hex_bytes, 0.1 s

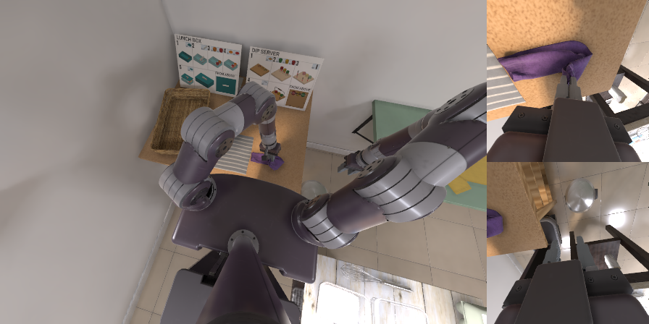R 455 692 228, 0 100 1, 97 0 -24, 34. L 153 815 340, 22 96 -19, 85 -29 -45, 6. Base. Camera 1693, 0 93 36, 100 0 0

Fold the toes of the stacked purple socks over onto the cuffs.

800800800800800800A2D82B75584B71786974AF5D800800800
